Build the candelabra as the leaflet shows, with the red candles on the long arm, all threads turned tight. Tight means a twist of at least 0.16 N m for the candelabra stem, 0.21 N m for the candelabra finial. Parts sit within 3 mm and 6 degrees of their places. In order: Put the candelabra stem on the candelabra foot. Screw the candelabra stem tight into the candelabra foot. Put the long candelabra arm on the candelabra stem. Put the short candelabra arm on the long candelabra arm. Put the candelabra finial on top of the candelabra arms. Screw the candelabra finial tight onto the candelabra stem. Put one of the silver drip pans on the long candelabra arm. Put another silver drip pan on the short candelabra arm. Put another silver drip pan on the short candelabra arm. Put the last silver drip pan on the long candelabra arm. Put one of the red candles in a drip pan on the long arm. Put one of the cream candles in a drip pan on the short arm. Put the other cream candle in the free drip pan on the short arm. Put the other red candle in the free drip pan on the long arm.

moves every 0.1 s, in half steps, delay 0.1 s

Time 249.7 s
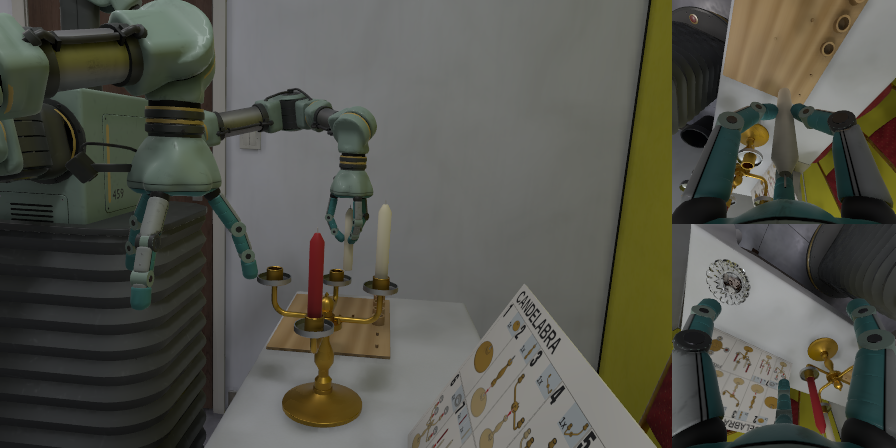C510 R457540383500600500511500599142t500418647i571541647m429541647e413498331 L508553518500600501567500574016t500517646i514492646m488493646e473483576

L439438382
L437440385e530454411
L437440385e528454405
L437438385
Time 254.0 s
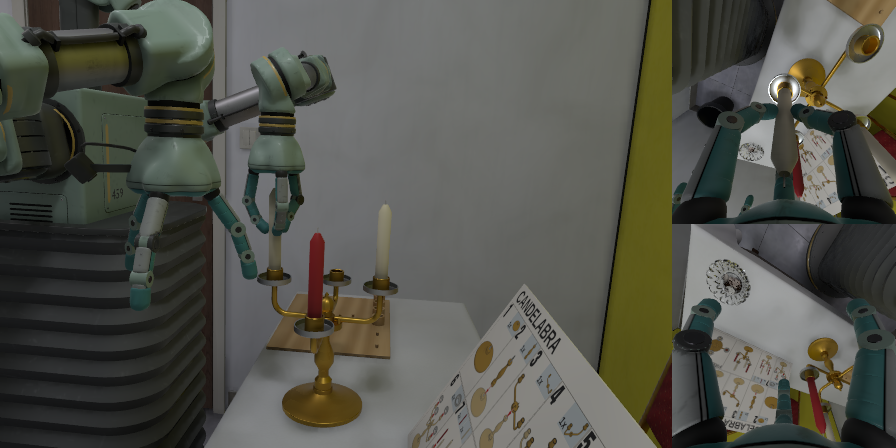C510 R457540383500600500511500599142t500418647i571541647m429541647e413498331 L476539454500600501567499574016t500517646i514492646m488493646e485472523

L498520504
hold
Lt501490495i489509494m507505496
L498500502
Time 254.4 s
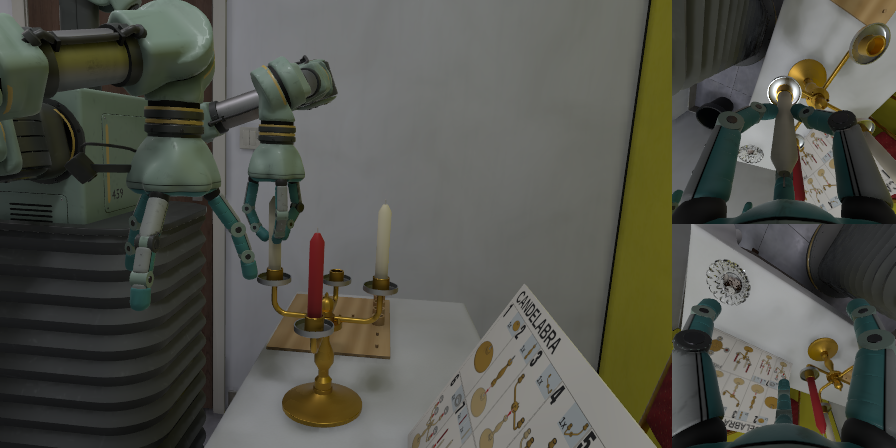C510 R457540383500600500511500599142t500418647i571541647m429541647e413498331 L476542454500600501567499574016t500517646i514492646m488493646e485474523

hold
hold
L498496502t500495498i494505497m504503498
Lt500500501i499500500m501500500
L498494502t500501500i501499500m499499500
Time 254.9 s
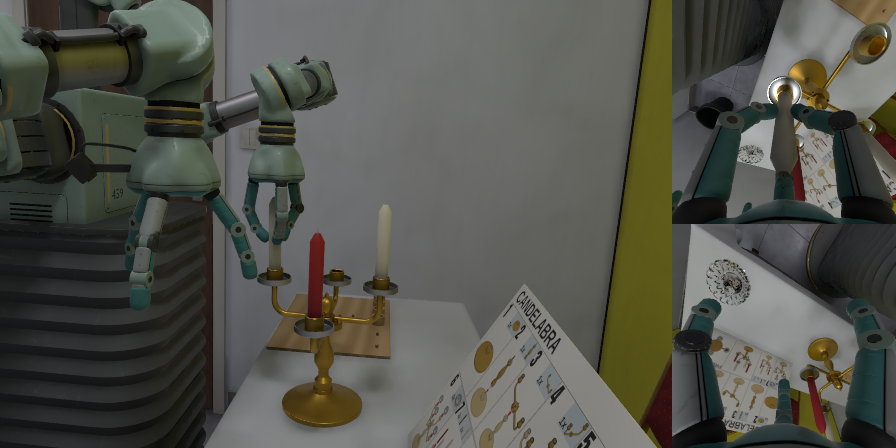C510 R457540383500600500511500599142t500418647i571541647m429541647e413498331 L476542454500600501567499574017t500518646i514492647m487493646e485474523

L498490502t500502500i502499500m498499500
L498470502t500503499i503499499m497498499
L498444502t500508500i508496500m491495500
L498412502i507496500
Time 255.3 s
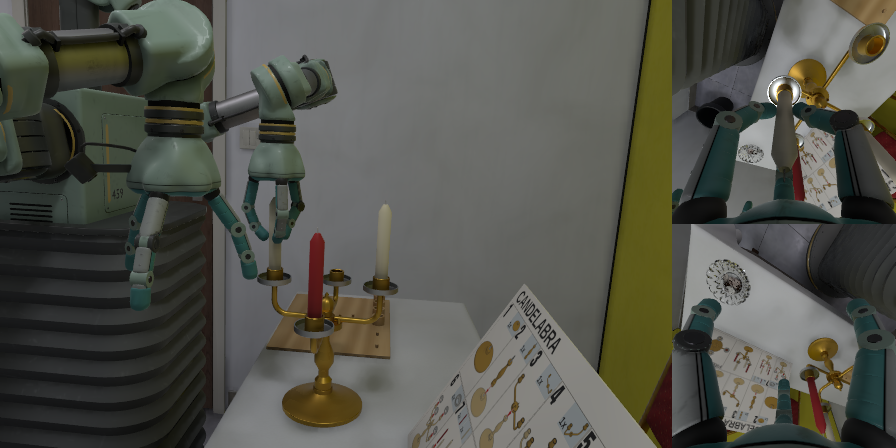C510 R457540383500600500511500599142t500418647i571541647m429541647e413498331 L476540454500600501567499574023t500521646i517491646m485492646e484472523

L498390504t500504500
L498382506m497498500
L501386514
L512416536
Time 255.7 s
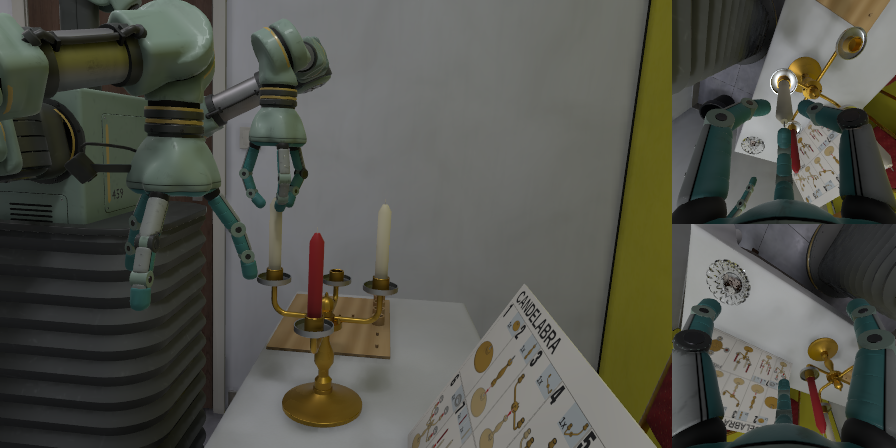C510 R457540383500600500511500599142t500418647i571541647m429541647e413498331 L476523455500600501567499574037t500527646i523487647m477487646e479461525

L525448561
L538490590
L547518610
L553536620
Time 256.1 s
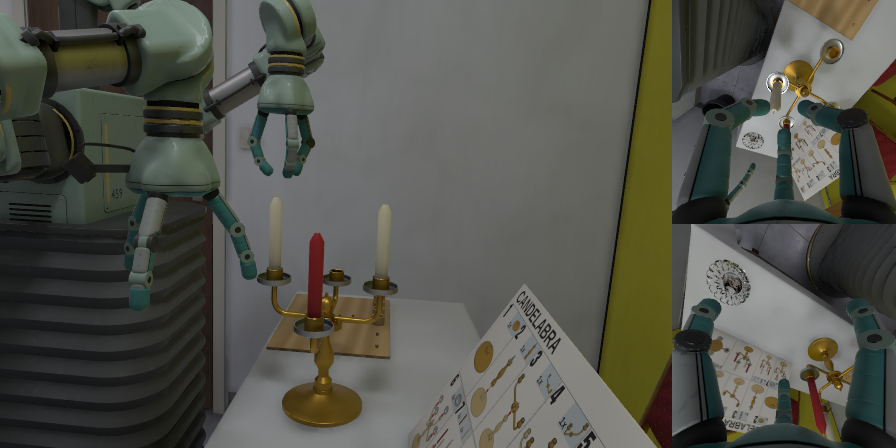C510 R457540383500600500511500599142t500418647i571541647m429541647e414498331 L480515462500600501567499574037t500526646i523487647m477487646e477458532

L553542622
L551542620
L551542620
L551542620
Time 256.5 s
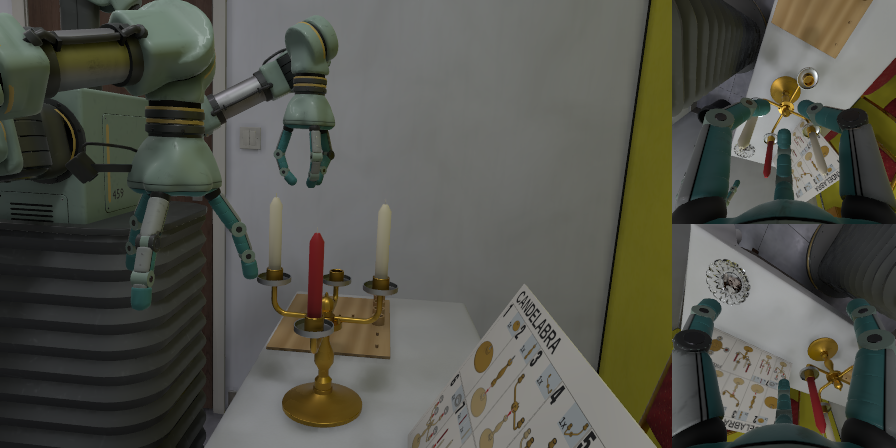C510 R457540383500600500511500599142t500418647i571541647m429541647e413498331 L489521482500600500567500574037t500526646i523487647m477487646e477463551

L553544622500500500500
L553542624
L553542624
L553542622
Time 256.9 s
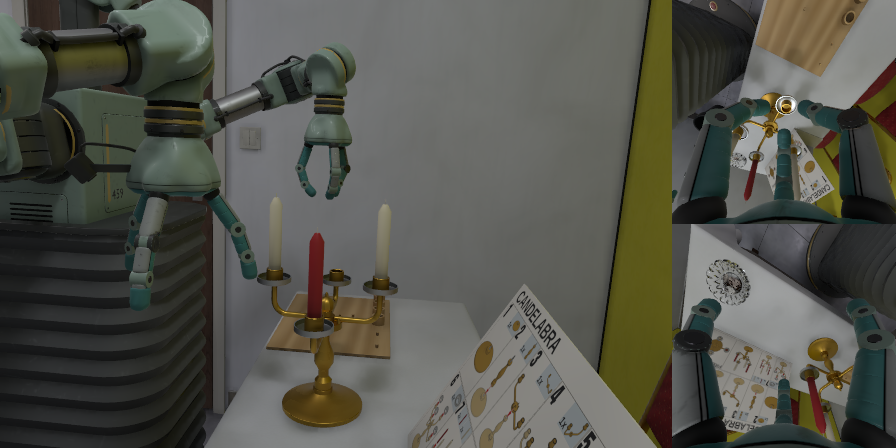C510 R457540383500600500511500599142t500418647i571541647m429541647e413498331 L497528501500600500567500574037t500526646i523487647m477487646e473470567

L551544620
L551544620
L551542622
L553542622
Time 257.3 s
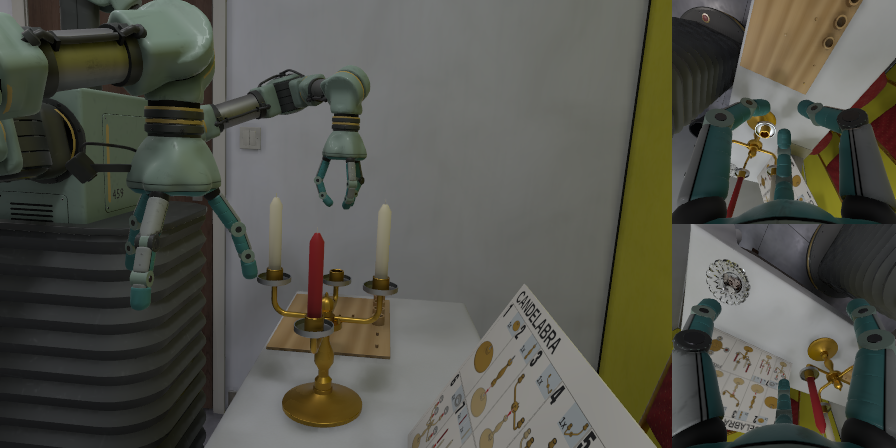C510 R457540383500600500511500599142t500418647i571541647m429541647e413498331 L507537523500600500567500574037t500526646i523487647m477487646e466477582

L553542622
L553542620
L553542620
L553542620
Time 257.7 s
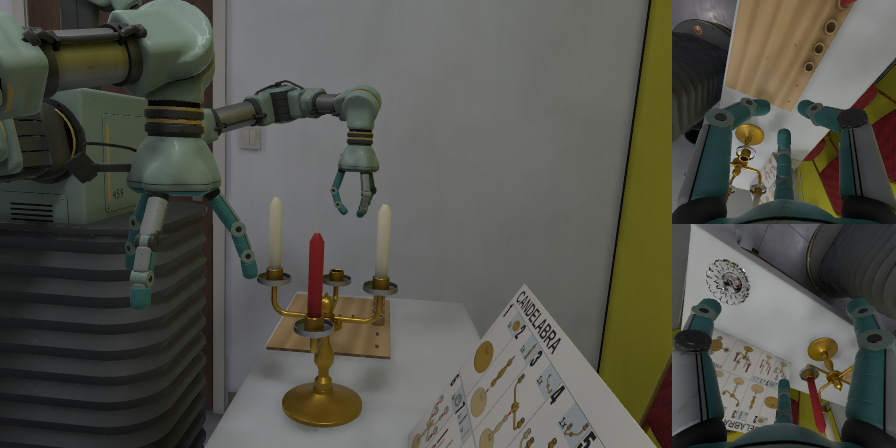C510 R457539383500600500511500599142t500418647i571541647m429541647e413498331 L516544543499600500567500574037t500526646i523487647m477487646e462483589

L551542620
L551542620
L551542620500500498500
L553542620
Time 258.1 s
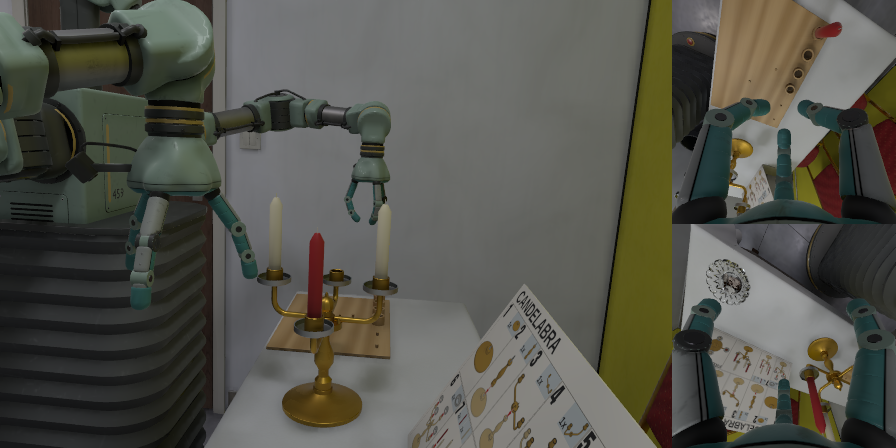C510 R457539383500600500511500599142t500418647i571541647m429541647e413498331 L525551563499600500567500574037t500526646i523487647m477487646e461488592

L551540616
L544542600
L533546581
L522556555
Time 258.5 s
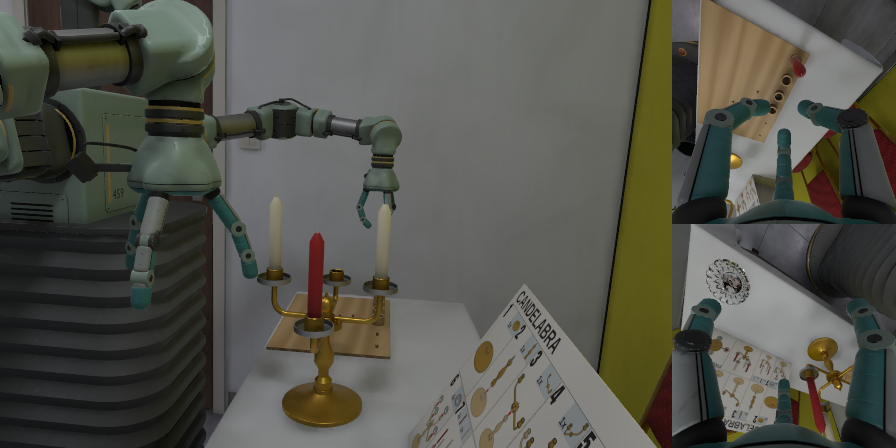C510 R457539383500600500511500599142t500418647i571541647m429541647e413498331 L533558580500600499567501574037t500526646i523487647m477487646e463492591

L513564533
L505562516
L500552506
L498532500
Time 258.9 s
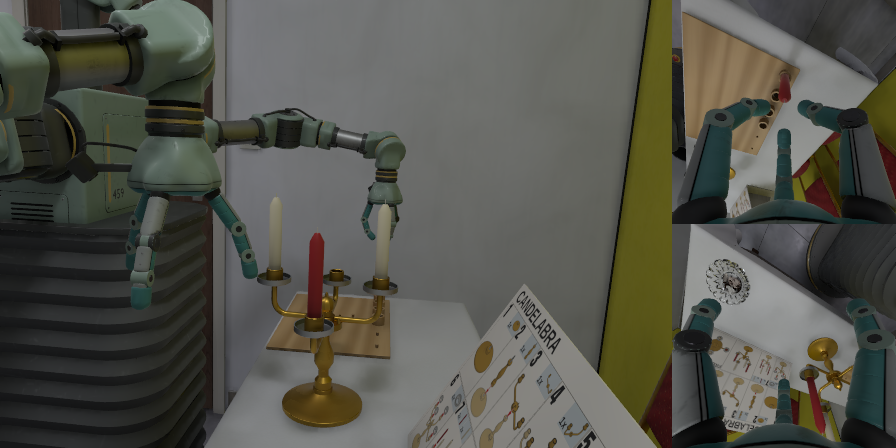C510 R457539383500600500511500599142t500418647i571541647m429541647e413498331 L536569587500600500567500574037t500526646i523487647m477487646e466499589

L498514500
hold
hold
hold
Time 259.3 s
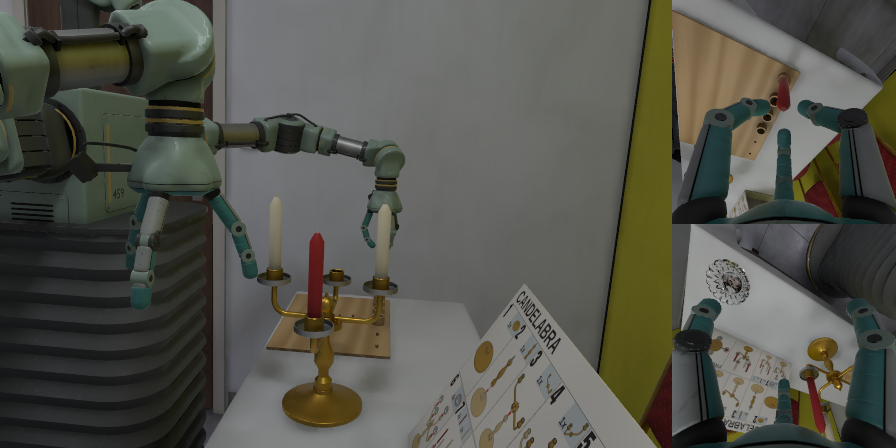C510 R457539383500600500511500599142t500418647i571541647m429541647e413498331 L536572587500600500567500574037t500526646i523487647m477487646e466500589

hold
hold
L496498496
hold
hold
L498496498
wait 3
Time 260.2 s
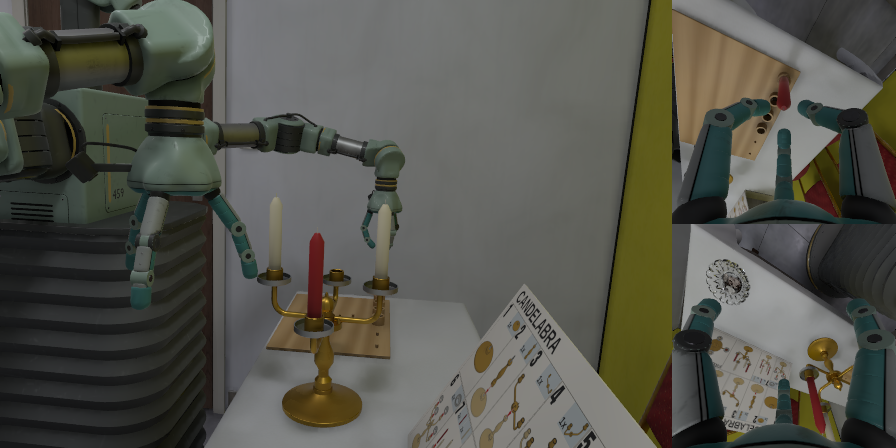C510 R457539383500600500511500599142t500418647i571541647m429541647e413498331 L536572587500600500567500574037t500526646i523487647m477487646e466500589

L498516498
L498534498e510516490
L498554498e513528487
L498562498e515530485
L498572498e517538485
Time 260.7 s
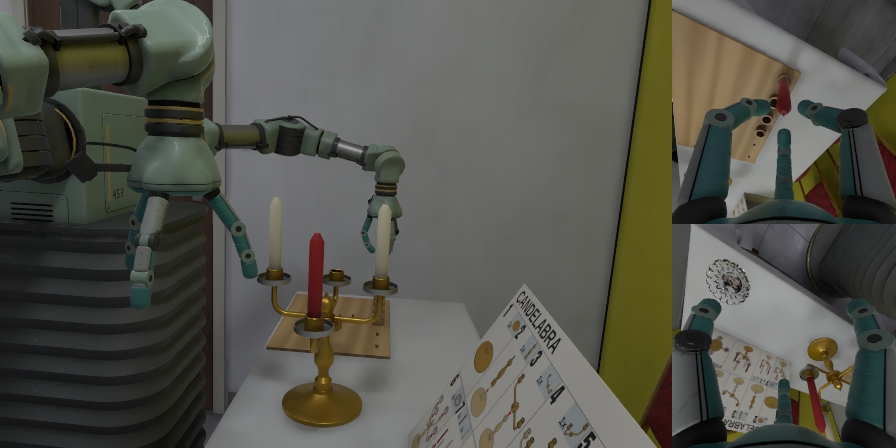C510 R457539383500600500511500599142t500418647i571541647m429541647e413498331 L536578587500600500567500574037t500526646i523487647m477487646e467503588

L498572498e515544483
L496564500
L496552500
L496538500
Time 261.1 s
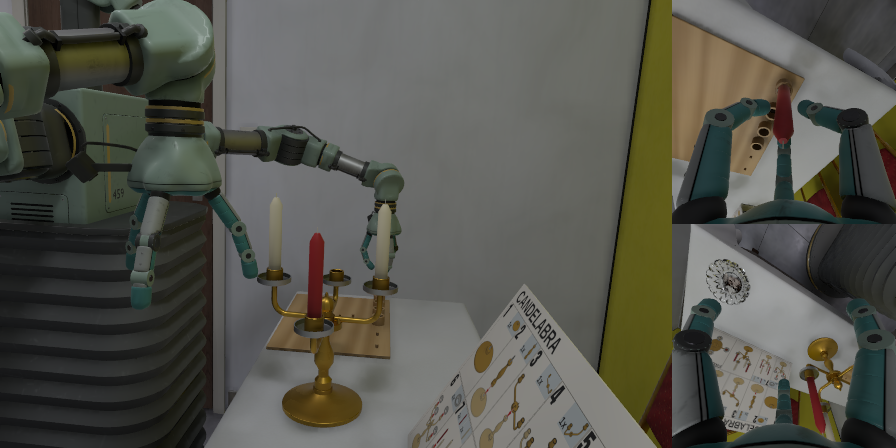C510 R457539383500600500511500599142t500418647i571541647m429541647e413498331 L536590586500600500567500574037t500526646i523487647m477487646e469509587

L498528498
hold
L498506500
hold
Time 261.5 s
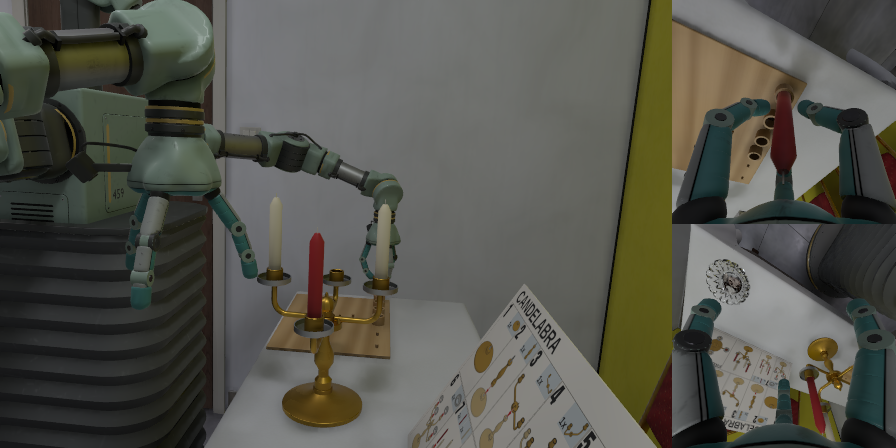C510 R457539383500600500511500599142t500418647i571541647m429541647e413498331 L536595586500600500567500574037t500526646i523487647m477487646e469512586

hold
hold
Lt500497500i496502500m503502500
Lt500496500i495502500m504502500
Lt500496500i495503500m504502500
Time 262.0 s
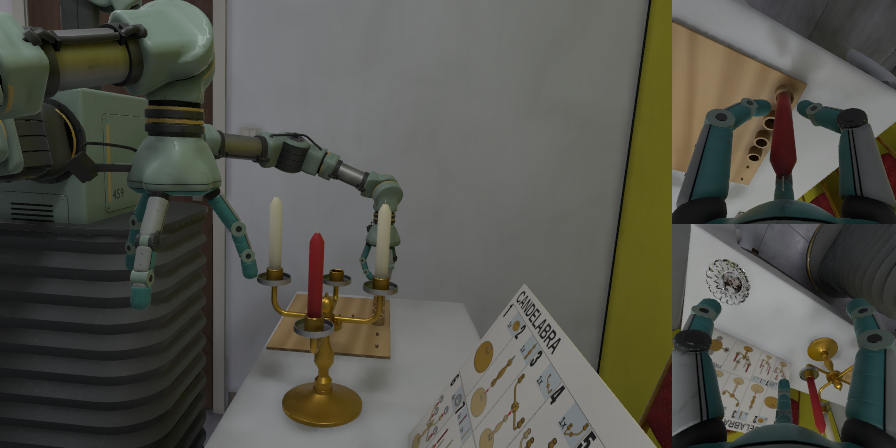C510 R457539383500600500511500599142t500418647i571541647m429541647e413498331 L536595587500600500567500574034t500525646i522488647m478488646e469512586

Lt500496500i495503500m504502500
Lt500496500i495503500m504502500
Lt500496500i495503499m504502500
Lt500496500i495503499m504502500
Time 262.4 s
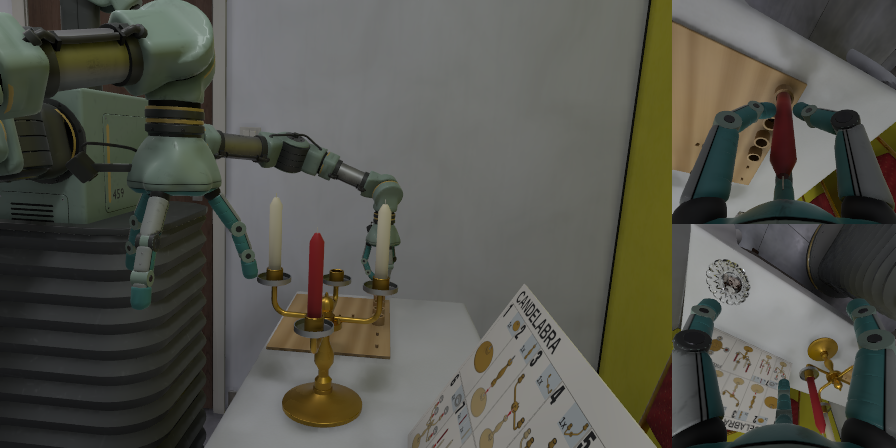C510 R457539383500600500511500599142t500418647i571541647m429541647e413498331 L536595587500600500567500574023t500520646i516491647m483490646e469512586

Lt500496500i495503500m504502500
Lt500501500i499500500m501500500
Lt500496498i494503497m506504497
Lt500491495i488507492m512507493
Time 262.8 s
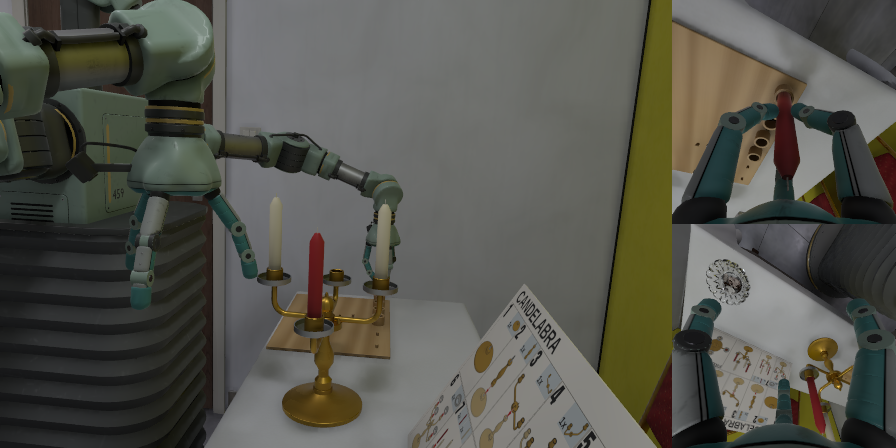C510 R457539383500600500511500599142t500418647i571541647m429541647e413498331 L536595587500600500567500574018t500518646i513492647m485491647e469512586

Lt500487494i484509490m516509490
hold
hold
L496488498m515508492
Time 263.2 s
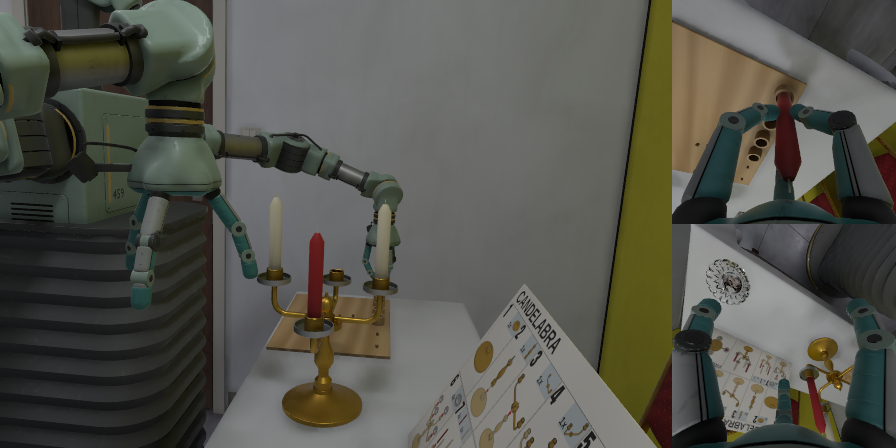C510 R457539383500600500511500599142t500418647i571541647m429541647e413498331 L536595587500600500567500574015t500517646i512493646m486492646e469512586

L496480498
L498474498
L498472500
L498468500
